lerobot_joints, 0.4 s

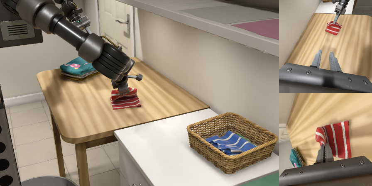R joints 49 43 -87 104 -27 -23 -44, 482 -130 67, 33 55 -77, -12 -79 -61, 3. L joints 86 67 -108 135 -29 -15 53, 426 213 257, 33 -61 -72, -94 -13 -33, 26. Torso joints 863. Camera -36 -1467 691, 37 83 -40, 91 -42 -2
{"right_j1.pos": 49.4, "right_j2.pos": 42.9, "right_j3.pos": -87.3, "right_j4.pos": 104.4, "right_j5.pos": -27.0, "right_j6.pos": -23.3, "right_j7.pos": -43.8, "right_grip.pos": 3, "left_j1.pos": 85.8, "left_j2.pos": 66.8, "left_j3.pos": -108.3, "left_j4.pos": 134.7, "left_j5.pos": -29.3, "left_j6.pos": -15.2, "left_j7.pos": 53.4, "left_grip.pos": 24, "t1.pos": 862.9}

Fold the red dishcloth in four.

{"right_j1.pos": 47.4, "right_j2.pos": 44.2, "right_j3.pos": -87.1, "right_j4.pos": 103.0, "right_j5.pos": -23.2, "right_j6.pos": -19.7, "right_j7.pos": -47.3, "right_grip.pos": 4, "left_j1.pos": 85.8, "left_j2.pos": 66.8, "left_j3.pos": -108.3, "left_j4.pos": 134.8, "left_j5.pos": -29.3, "left_j6.pos": -15.2, "left_j7.pos": 53.4, "left_grip.pos": 24, "t1.pos": 862.9}
